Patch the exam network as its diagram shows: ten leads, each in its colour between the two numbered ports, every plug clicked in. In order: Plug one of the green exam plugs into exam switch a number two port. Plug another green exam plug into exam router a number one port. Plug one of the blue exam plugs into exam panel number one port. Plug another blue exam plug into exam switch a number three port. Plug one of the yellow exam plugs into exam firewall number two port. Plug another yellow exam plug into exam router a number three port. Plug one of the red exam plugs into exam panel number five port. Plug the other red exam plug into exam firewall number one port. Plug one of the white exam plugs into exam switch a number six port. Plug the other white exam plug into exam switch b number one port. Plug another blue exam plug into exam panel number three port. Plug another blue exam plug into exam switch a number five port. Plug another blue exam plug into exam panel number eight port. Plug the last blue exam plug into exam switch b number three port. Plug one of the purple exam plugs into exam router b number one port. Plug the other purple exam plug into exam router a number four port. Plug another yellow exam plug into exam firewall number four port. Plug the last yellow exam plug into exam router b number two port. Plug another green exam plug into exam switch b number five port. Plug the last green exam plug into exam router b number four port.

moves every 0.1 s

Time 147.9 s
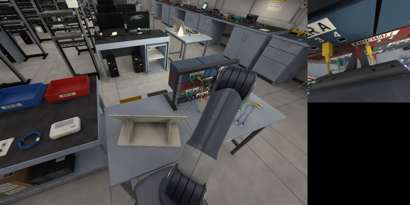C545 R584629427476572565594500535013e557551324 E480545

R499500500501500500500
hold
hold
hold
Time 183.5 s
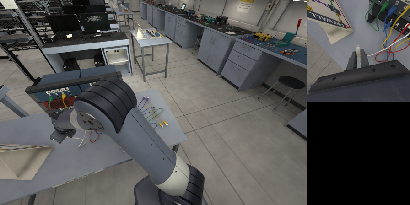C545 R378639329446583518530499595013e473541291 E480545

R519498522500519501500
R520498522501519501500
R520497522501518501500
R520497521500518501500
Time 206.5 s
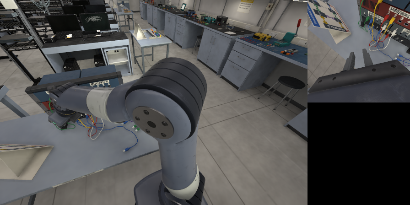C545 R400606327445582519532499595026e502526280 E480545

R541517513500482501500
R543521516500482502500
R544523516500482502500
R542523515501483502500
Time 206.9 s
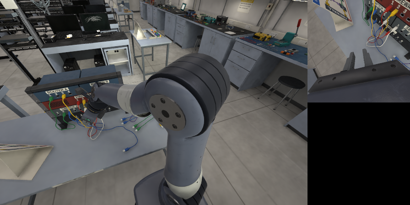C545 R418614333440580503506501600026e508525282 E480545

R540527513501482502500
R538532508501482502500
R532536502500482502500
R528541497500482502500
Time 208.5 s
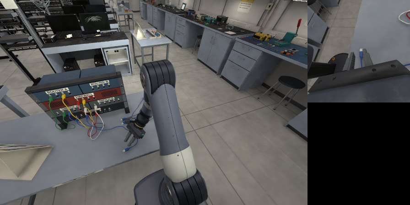C545 R455667330448570452432500574026e499548327 E480545

hold
R500503499500503500500
R499507498500506500500
R498513497500510500500
R497518496501513499500
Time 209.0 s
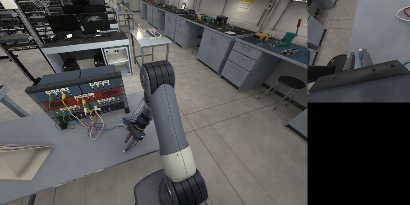C545 R454670329444570457439500579026e498549329 E480545

R497521497501512499500
R498520497500509500500
R499517498500506500500
R499513498
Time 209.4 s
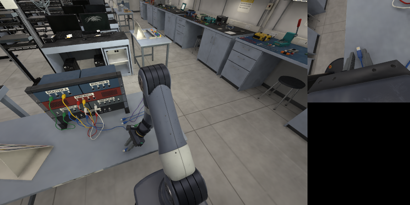C545 R453679328439571465451500587026e496554333 E480545

R499509498
R500505499
R501502500
hold
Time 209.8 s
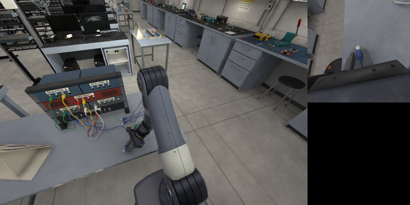C545 R453682328439571466452500587026e495557335 E480545

hold
R500499499500500500474
hold
hold
R501500500
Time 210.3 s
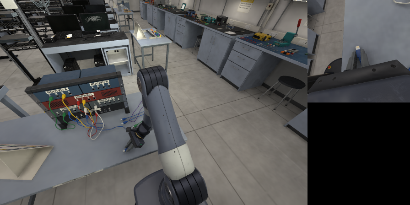C545 R452682328439571466451500587014e495557335 E480545

hold
hold
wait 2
R501496500
R500491500
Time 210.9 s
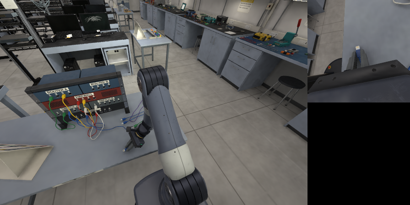C545 R453681328439571466452500587013e495556334 E480545

R498484501500501500500
R494478503500503500500
R486474508500507499500
R478473512501511498500
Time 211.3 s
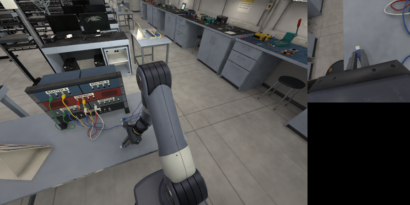C545 R448671331437572471458501591013e496549327 E480545

R470473517501515497500
R466474520501517497500
R464473522501518497500
R464473522501518497500
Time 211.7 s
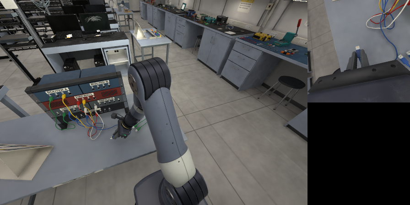C545 R433660340436576488482501598013e493541316 E480545

R464473522501518497500
R465474521501519497500
R466474521500519497500
R465474521500518497500
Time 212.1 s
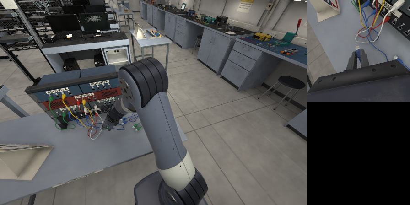C545 R417649349440580506510500600013e490538307 E480545

R465473521499518497500
R465474520499519497500
R467477517499519497500
R469480512500519498500
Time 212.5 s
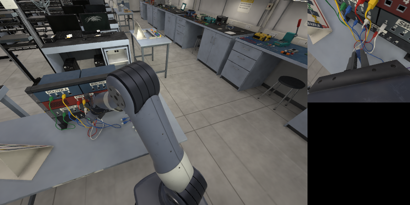C545 R402639357448583521537500593013e485538302 E480545

R473485504500519499500
R476491496500519501500
R477496489500519501500
R479498486501519501500
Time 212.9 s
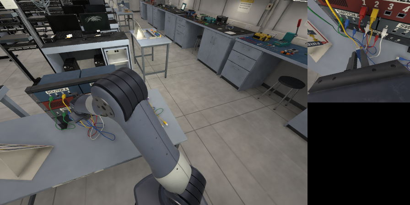C545 R391636355456583535561499579013e478540298 E480545

R480499487501519502500
R482500490501518502500
R485502497503518503500
R488503504504518503500
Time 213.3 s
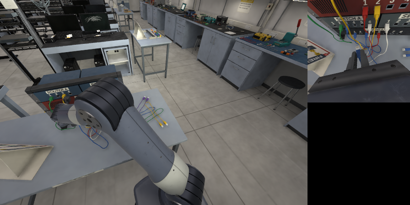C545 R383637352465580549580499560013e470544294 E480545

R491505511505517504500
R494506517507516504500
R495508520507515504500
R494508520505512503500
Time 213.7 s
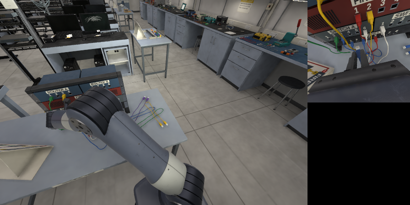C545 R379640360473573563592499540013e462550295 E480545

R494510521504508502500
R494511522502505502500
R494511521501503501500
R495509519
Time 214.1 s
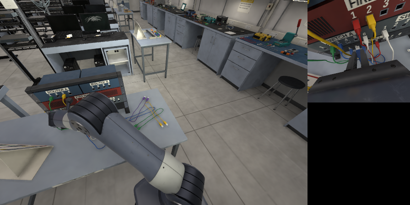C545 R376645369477571567594500533013e456558299 E480545

R497506513
R499503508
R500501503
hold
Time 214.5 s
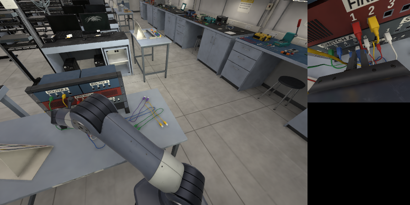C545 R375647372477571567594500533013e455562302 E480545

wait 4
R502498499
hold
hold
hold
R501499501
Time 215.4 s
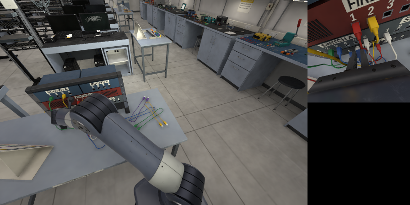C545 R375646372477571567594500533013e455561302 E480545

R500499502
R499499503
R499499504
R499498505
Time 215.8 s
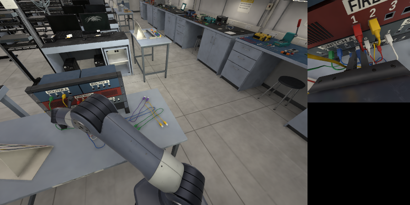C545 R374646374477571567594500533013e455562302 E480545

R499498505
R500499504
R500499503
R500499503
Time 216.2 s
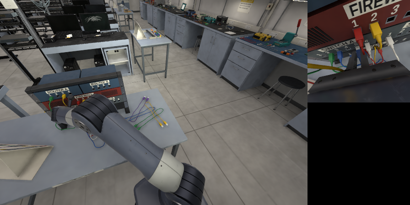C545 R374646375477571567594500533013e454564303 E480545

R499499504
R499499505
R499499505
R499499505
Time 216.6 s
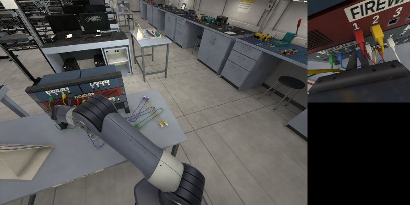C545 R373646377477571567594500533013e454565305 E480545

R499499506
R499499507
R499499508
R498499509
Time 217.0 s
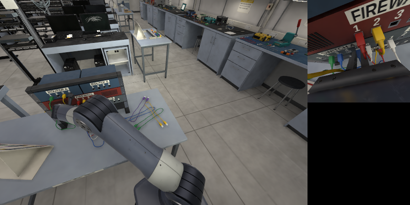C545 R373646378477572566594499533013e453566306 E480545

R498499510
R498499509
R498499509
R501499501501500501500
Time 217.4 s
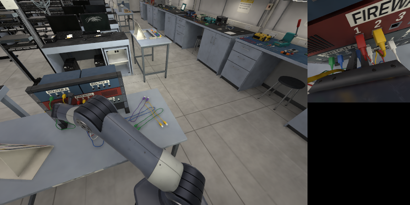C545 R372646379478572566594499533013e453567306 E480545

hold
hold
hold
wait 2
R502499500
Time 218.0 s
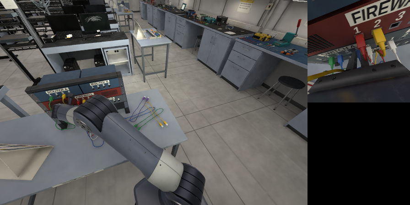C545 R373646379477571566594500533013e453566305 E480545

R502499499
hold
hold
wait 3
R502499499500500500515
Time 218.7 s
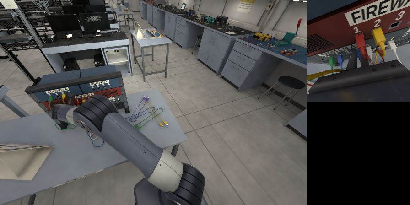C545 R373646378477571567594500533013e454566305 E480545

R502499499500500500508
hold
hold
R502498498
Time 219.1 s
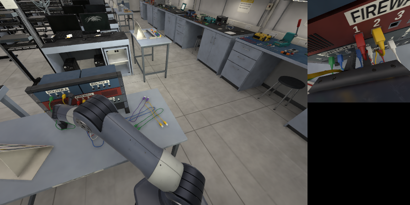C545 R373646378477571567594500533021e454566305 E480545

R503496496
R504492492500500500505
R505488488
R506485483500499500500
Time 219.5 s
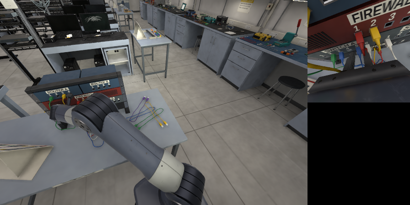C545 R374643374477571567594500533026e455562303 E480545

R508484479
R510482474497497499500
R511483469495494498500
R514484467493491497500
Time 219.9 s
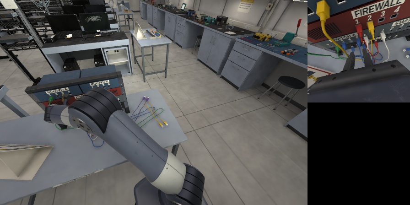C545 R378636362474575561592500540026e461553297 E480545

R518486468492489496500
R524489476492487496500
R529494489494486497500
R535498503496485498500
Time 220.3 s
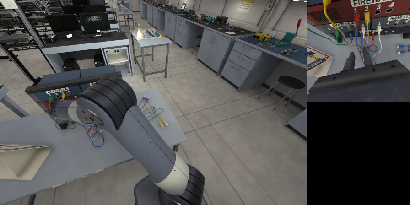C545 R389632355467581548582500557026e472542294 E480545

R541501514498484499500
R543502520500484499500
R544502522500484499500
R543503522500484500500
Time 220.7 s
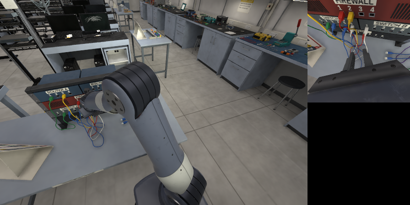C545 R407634363457582538566500575026e485536298 E480545

R542503521500484500500
R541504520500484500500
R542505521501483500500
R539509521501483500500
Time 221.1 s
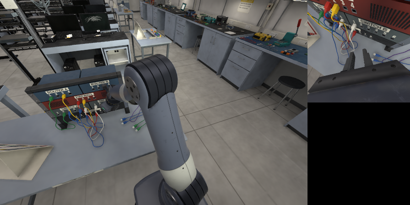C545 R425636372449582526546500589026e494535304 E480545

R533516520501484502500
R525525519501484503500
R519534519501484505500
R514539519502484506500
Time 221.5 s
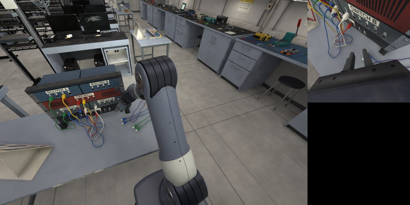C545 R435648381439578513524502597026e497541317 E480545

R513542519502484506500
R511539517502486506500
R510536515502487506500
R508528511501490505500
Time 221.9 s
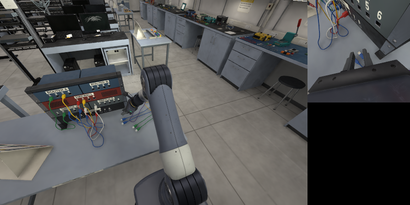C545 R439665388431572502503500600026e498556335 E480545

R506519507501493503500
R504510504501496502500
hold
hold
